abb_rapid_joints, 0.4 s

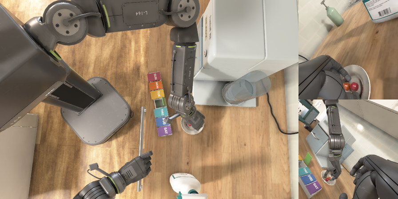R joints 86 24 -112 103 -128 3 -151, 446 120 182, 8 46 -88, 16 87 47, 25, tips 13 13 90, 13 66 91, 5 37 62, -8 33 55, -18 33 50. L joints 59 67 -98 102 23 -42 82, 492 343 24, 0 0 -100, -99 -16 0, 15, tips 13 -20 104, 13 -59 105, 5 -37 62, -8 -34 55, -18 -33 50. Torso joints 893. Camera 395 183 906, -11 11 -99, 67 74 1
T_ROB_R: MoveAbsJ [85.5,23.9,-112.3,102.7,-128.0,2.7,-151.1], vmax, fine, tool0;
T_ROB_R: g_MoveTo 25.4;
T_ROB_R: Set_thumb [13.4,13.1,90.5];
T_ROB_R: Set_index [13.2,65.5,91.3];
T_ROB_R: Set_middle [5.3,36.7,62.0];
T_ROB_R: Set_ring [-8.5,33.4,55.1];
T_ROB_R: Set_little [-18.1,32.8,50.3];
T_ROB_L: MoveAbsJ [59.4,66.9,-98.1,102.1,23.0,-42.1,81.6], vmax, fine, tool0;
T_ROB_L: g_MoveTo 15.3;
T_ROB_L: Set_thumb [12.7,-19.7,104.4];
T_ROB_L: Set_index [12.8,-58.5,104.9];
T_ROB_L: Set_middle [5.0,-36.7,62.4];
T_ROB_L: Set_ring [-8.1,-34.1,55.2];
T_ROB_L: Set_little [-17.8,-32.7,50.0];
Set_torso [892.7];

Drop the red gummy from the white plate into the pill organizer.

T_ROB_R: Set_thumb [13.0,12.6,90.7];
T_ROB_R: Set_index [13.0,65.4,91.3];
T_ROB_R: Set_middle [5.2,36.7,61.9];
T_ROB_R: Set_ring [-8.5,33.5,55.6];
T_ROB_R: Set_little [-17.7,32.6,50.8];
T_ROB_L: MoveAbsJ [58.7,66.3,-98.0,101.0,22.5,-41.5,82.0], vmax, fine, tool0;
T_ROB_L: g_MoveTo 15.4;
T_ROB_L: Set_thumb [12.8,-19.5,104.4];
T_ROB_L: Set_index [12.7,-58.7,104.9];
T_ROB_L: Set_middle [5.4,-36.8,62.5];
T_ROB_L: Set_little [-17.3,-32.9,49.5];
